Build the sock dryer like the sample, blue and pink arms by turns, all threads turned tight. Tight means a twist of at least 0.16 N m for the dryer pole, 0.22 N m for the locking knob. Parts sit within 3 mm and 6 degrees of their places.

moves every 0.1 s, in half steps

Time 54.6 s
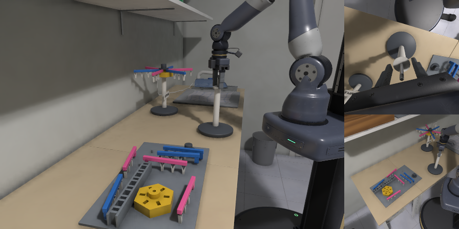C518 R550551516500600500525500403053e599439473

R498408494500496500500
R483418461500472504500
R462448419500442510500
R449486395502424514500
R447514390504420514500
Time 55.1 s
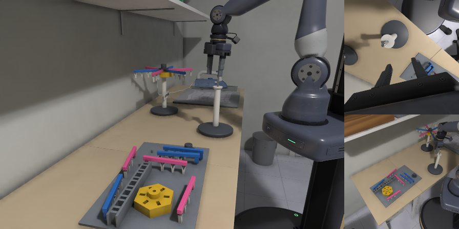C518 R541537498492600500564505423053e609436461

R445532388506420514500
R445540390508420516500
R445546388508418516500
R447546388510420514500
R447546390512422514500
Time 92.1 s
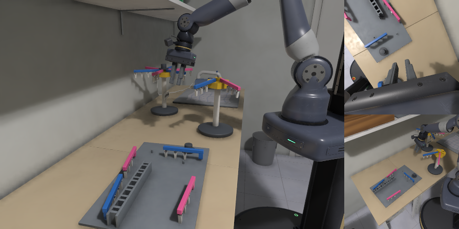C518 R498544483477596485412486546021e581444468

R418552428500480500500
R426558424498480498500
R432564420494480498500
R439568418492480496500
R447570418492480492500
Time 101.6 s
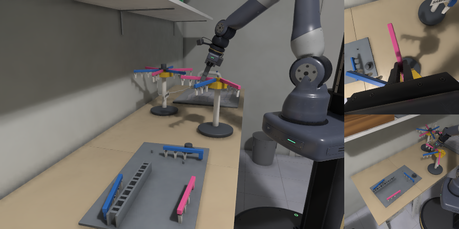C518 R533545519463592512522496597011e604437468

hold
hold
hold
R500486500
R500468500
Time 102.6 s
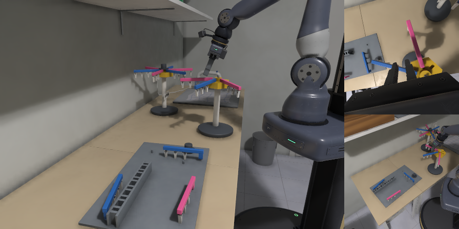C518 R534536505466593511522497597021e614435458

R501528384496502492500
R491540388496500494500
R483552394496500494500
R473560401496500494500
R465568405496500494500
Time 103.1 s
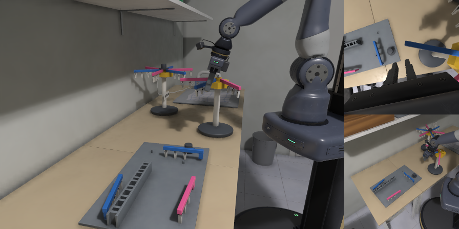C518 R531548472473596508523498597021e609436457

R459574411496502494500
R457580417496502494500
R456584421496500494500
R456584427498500496500
R462586435498500496500
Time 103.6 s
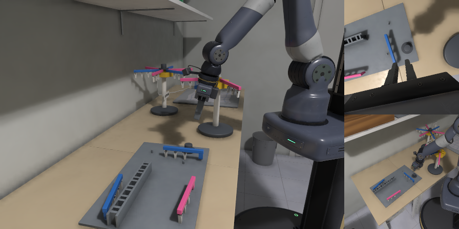C518 R519570449478597507524499597021e581443451

R471582451
R479570469
R492552486498500500500
R498532496
hold
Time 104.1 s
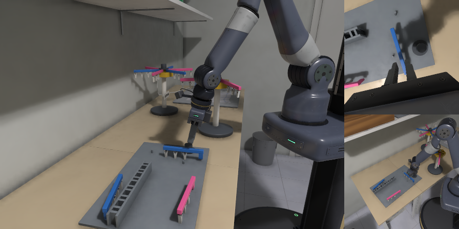C518 R514587442480598506524499597021e564454446

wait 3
R502500502
hold
R502498502
R502498502
hold
hold
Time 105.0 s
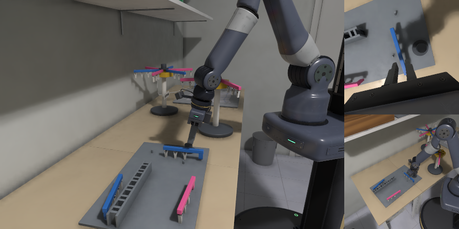C518 R515587442479598505524500597021e564454446

R500514500
R500530500
R500538500
R500536502498500500500
R500532500
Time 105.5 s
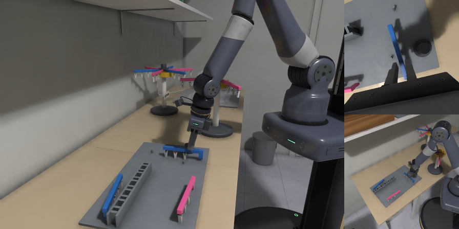C518 R515593442480598505524500597021e559458445

R502526500
R502514500
hold
hold
hold
R500498502500500500479
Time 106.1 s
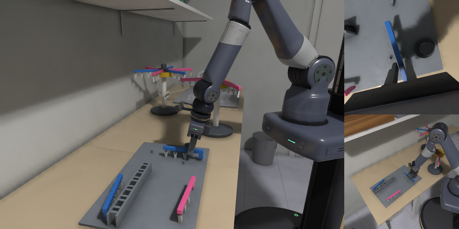C518 R515598442480598505524500597021e556461444

hold
hold
R502500500
R502488500
R502468500
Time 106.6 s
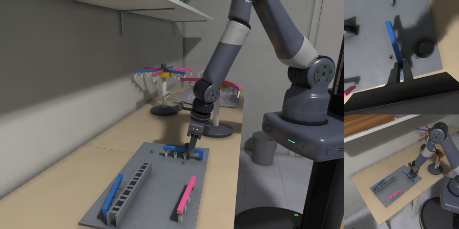C518 R515597442480598505524500597011e556460445

R500440502
R500416506500502500500
R503398520500506500500
R503390538500510500500
R502392554500514502500
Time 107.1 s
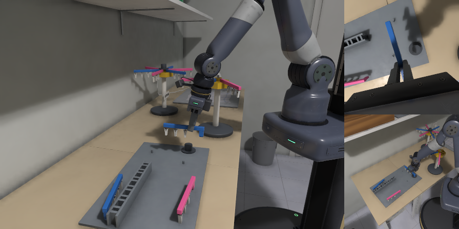C518 R515574446480598505528501596011e575447450

R500396566500520504500
R498404576500522504500
R499408584500524504500
R501412588500526504500
R503416594502528504500
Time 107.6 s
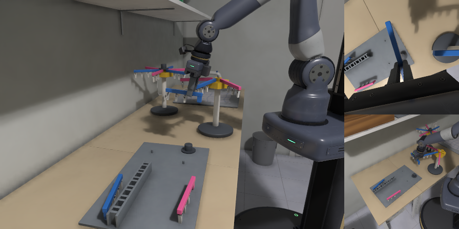C518 R515550464478597509545503589011e595438457

R507422598502530504500
R513430600500532504500
R523438605500534502500
R533450609500534500500
R545464611502536498500
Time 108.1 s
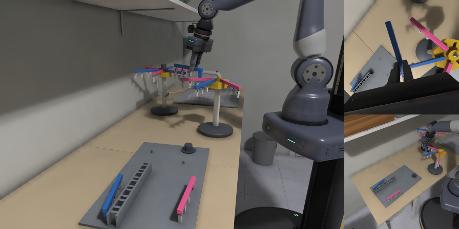C518 R520529495479597515571505570011e605436460

R555480608504538498500
R565496606504538496500
R571508604504538494500
R569520598504536494500
R561528586504532496500
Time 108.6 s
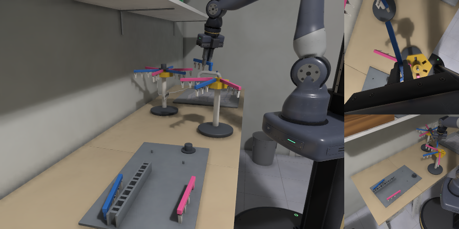C518 R538528523489597523591501541011e607436464

R546534563504524496500
R525536533504514498500
R510530514
hold
R500504500
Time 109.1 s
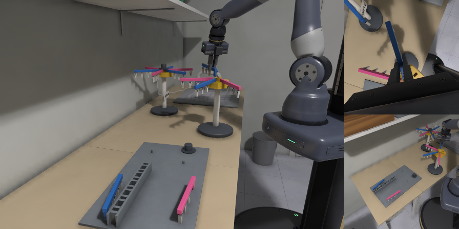C518 R545535533493596526595499530011e604437468

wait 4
R500500498
hold
hold
hold
R500502500
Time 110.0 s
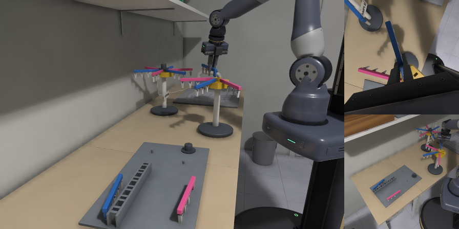C518 R544536532493596526595499530011e604437468

R500506498498498498500
R498510498
R498510498500498498500
R500510498500498498500
R500510500
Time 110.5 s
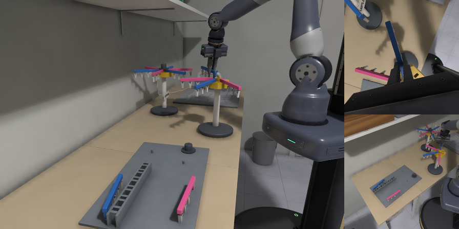C518 R544538532495597525595497531011e602438469

R500510500
R500512500
R502512500
R502510500
R500510500
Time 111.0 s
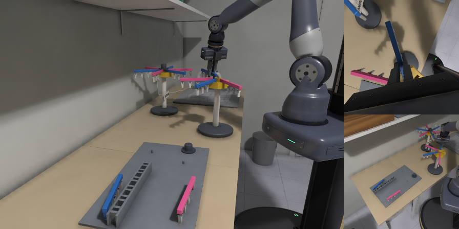C518 R544542532495597525595497531011e601438471

R500510500
R500510500
R500510500
R500510500
R500510500
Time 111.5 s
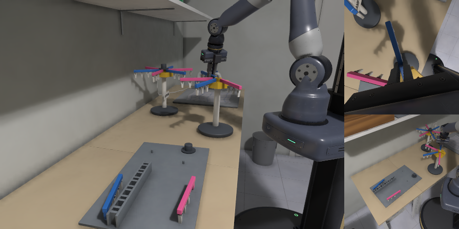C518 R544544532495597525595497532011e600439472

R500508500500500502500
R500498500500500500500
hold
hold
hold
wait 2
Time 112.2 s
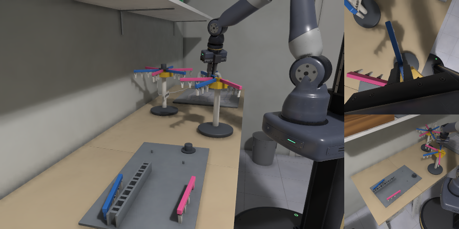C518 R544544532495597525595497532011e599439472

R500498498500500502510
hold
R502500500
hold
R500494500
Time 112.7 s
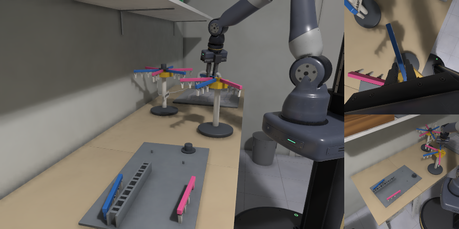C518 R544544532494597525595498532021e600439472

R500474498
R498458486500494500500
R489460452498476498500
R479470415494458498500
R473486393494448500500
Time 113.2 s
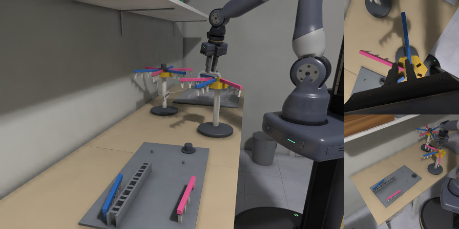C518 R541536519490597521586498552021e606437465

R470498379494440500500
R470506377496438500500
R470510377496438502500
R470514377496438504500
R470516377498440504500
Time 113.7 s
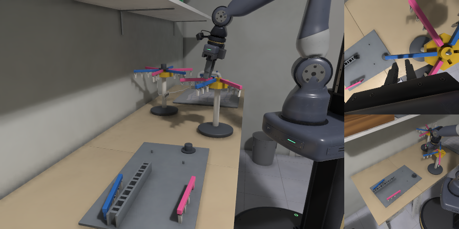C518 R532538486480597510543500590021e612435458

R470520377498440504500
R470526379498438502500
R470530381500440502500
R472534381500442502500
R474540381498440502500
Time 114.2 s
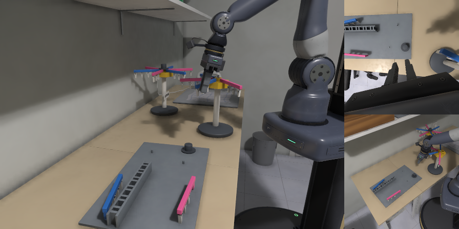C518 R524546453476597498489500599021e606436455

R474544383498442500500
R475546385498442500500
R475548387498444500500
R475552387496444500500
R477556387496444500500
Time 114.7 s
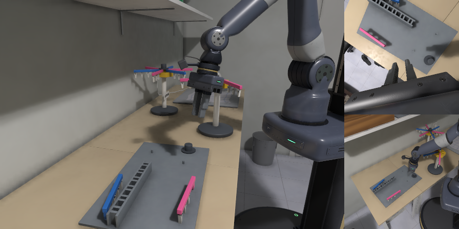C518 R517559422481597485440501580021e588441448

R477558389494444502500
R477560391494446502500
R477562397494448504500
R479568401492450504500
R483568414492458504500
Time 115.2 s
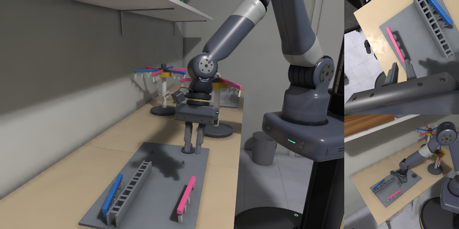C518 R511576393489596473409502542021e569453433

R486564434494468504500
R493554464496482502500
R498540486498492502500
R500520498
hold
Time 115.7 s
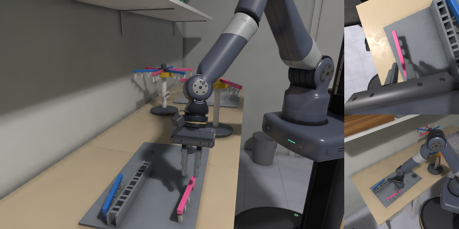C518 R510587386491595470405500531021e560462426

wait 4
R502496504
hold
R500498502
hold
hold
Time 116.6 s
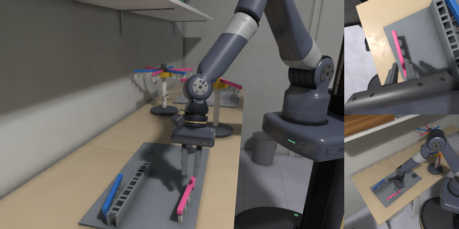C518 R510586386491595470405500531021e560462427

R502514502
R500530500
R500538500
R502538502
R500532502
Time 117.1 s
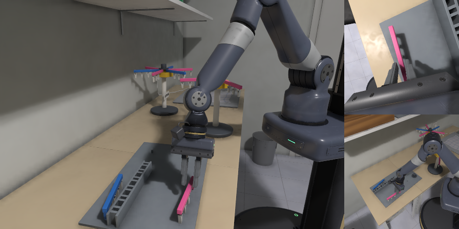C518 R510594386491595470405500531021e556467425

R500526502
hold
R500502502
R502498500
hold
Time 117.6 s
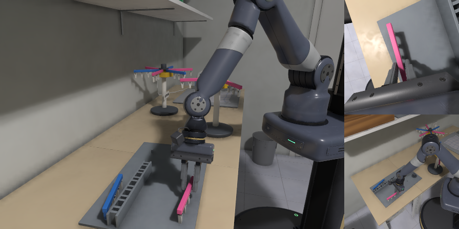C518 R510598386491595470405500531021e555469424

hold
hold
R500498502500500500479
hold
hold
hold
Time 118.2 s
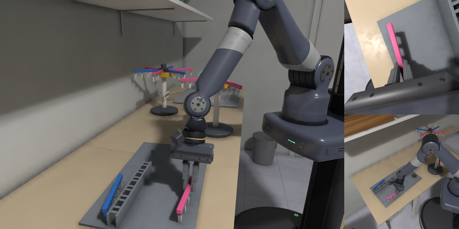C518 R510598386491595470405500531011e555469424

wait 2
R502486502
R502466502
R502438504500504500500
R504412510500508498500
R511396528502518496500
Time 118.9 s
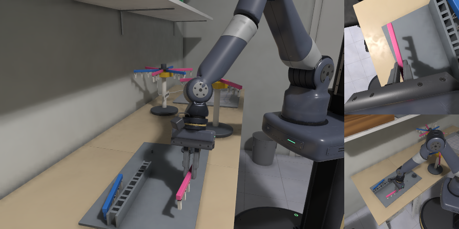C518 R510588387490595470406501533011e561461427

R518392551504532494500
R522398571506548494500
R527406585506558492500
R531414593504564492500
R531420601504570494500
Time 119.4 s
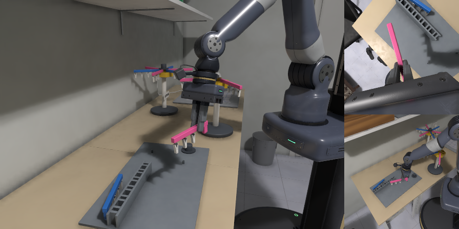C518 R515561404486597478426504567011e583444441

R531426603504572496500
R533428605504574496500
R535434607502574496500
R535438609500576498500
R537444611500580498500
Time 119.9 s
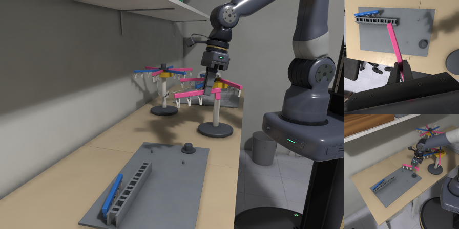C518 R525539434478597493492505600011e608436453

R539446615498582496500
R540454617498582496500
R542458621498586496500
R542466621500586494500
R542474621500586492500
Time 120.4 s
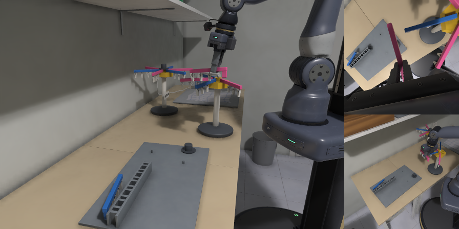C518 R537527466482598507565507576011e624435455

R544482625502590492500
R546490625504590492500
R548496625508590490500
R546502625510590490500
R548508627514590490500
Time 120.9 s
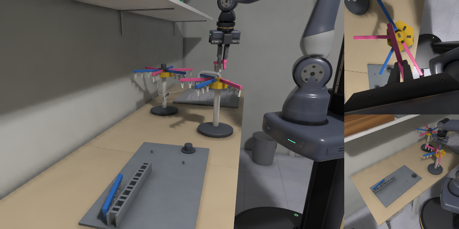C518 R550525499501598518600499502011e620435454

R548514627518590491500
R544522617522584493500
R539532603522572495500
R528540573518550497500
R513542540510526498500
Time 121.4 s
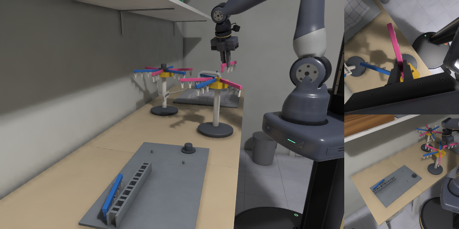C518 R561531527521594525578500437011e607436465

R504534514504510500500
R500516502
hold
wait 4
R500500498
hold
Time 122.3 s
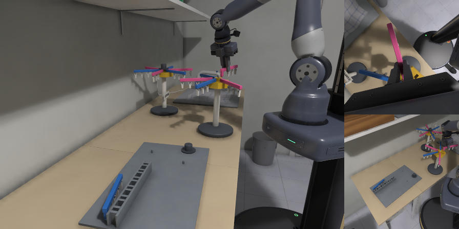C518 R562536529522594526575501433011e604437467

R500500500
hold
R500500500
R498504500500498498500
R498510500500496498500
R498512500500496498500
R498510500500496500500
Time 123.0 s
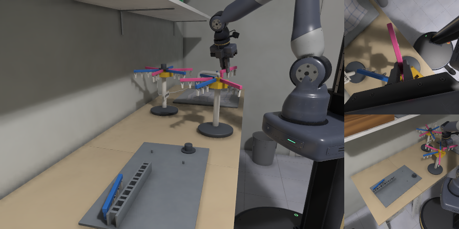C518 R561538529523594526576500435011e603437468

R498510502
R500510502500498500500
R502510500
R500510498
R500510500
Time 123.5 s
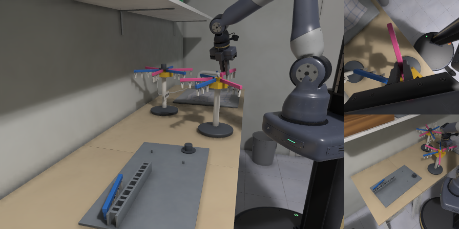C518 R561541529523594527577500436011e602438469

R500512500
R500512500
R500512500
R500510500
R500510498
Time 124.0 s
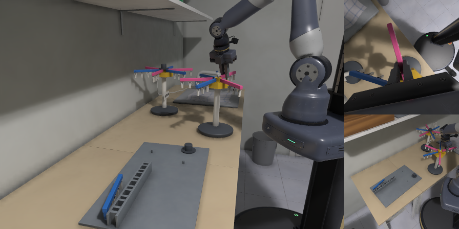C518 R561544529523594527577499436011e600438470

R500510498
R500508500
R500498500
hold
hold
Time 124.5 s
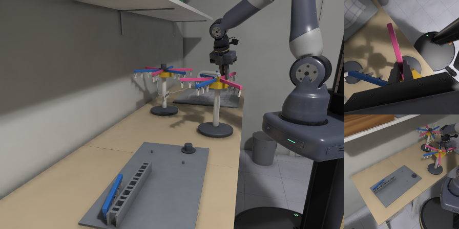C518 R561545529523594527577500436011e600438471

hold
hold
hold
R500498500500500500510
hold
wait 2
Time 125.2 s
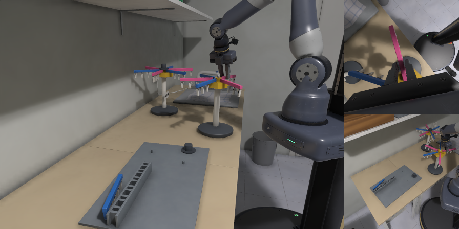C518 R561545529523594527577500436021e600438471

R500492498
R500472498
R492458486498500502500
R469458457494494508500
R446466426490490512500
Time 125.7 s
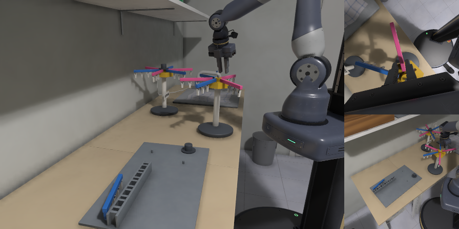C518 R558537525519595525578501438021e604437466

R433478408488488514500
R427488398489486518500
R425494394489486520500
R425498394487486518500
R421500394487486518500
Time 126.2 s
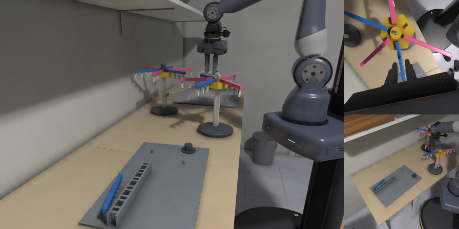C518 R536534495500599516585509449021e607436460

R423504396489486518500
R425508396489486518500
R427512396488486516500
R425518396488486512500
R427522398488486510500
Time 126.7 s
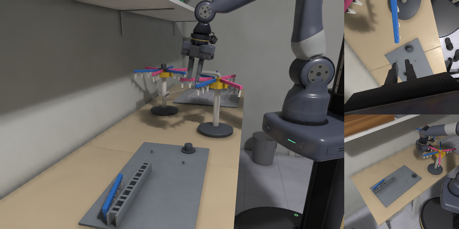C518 R515536467485599506590516459021e600437457

R427528396488486510500
R429532398488486508500
R431538400488486504500
R431544398488486502500
R433546402488488500500
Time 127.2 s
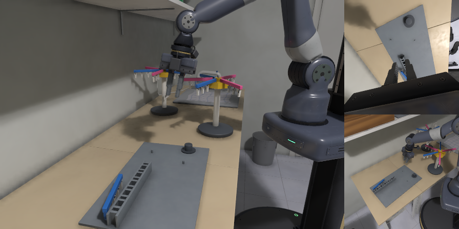C518 R496546439481598493594517469021e582443452

R435550402486488498500
R437554404486486496500
R439558406486486496500
R439560408486488494500
R439562408486488494500
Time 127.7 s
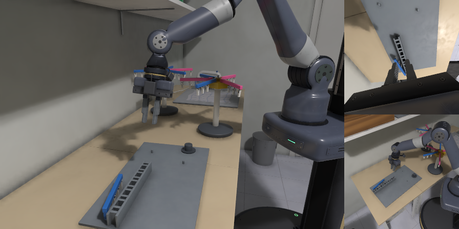C518 R479561413487597480597509479021e560458443

R441562410486488494500
R441564410486488494500
R441564410486488494500
R443564414486488494500
R450560423488488496500
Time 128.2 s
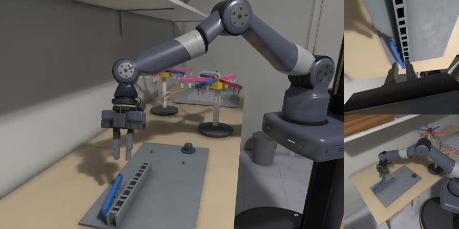C518 R464577391495595468599502489021e541484432

R460552441490492498500
R473544459492494498500
R485530480
R496514494
hold
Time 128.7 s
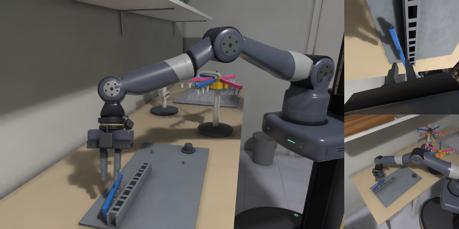C518 R458587381498593463600499494021e535503428

hold
hold
hold
R502498504
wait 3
R502498502500500500496
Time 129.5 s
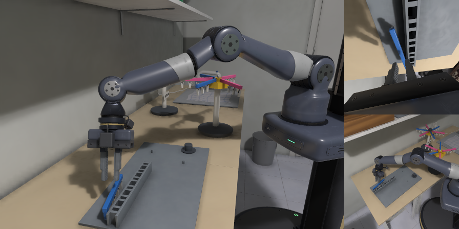C518 R458587381498593463600500494021e535502428

hold
hold
hold
R502504502
R506524504
R508540504498500500500
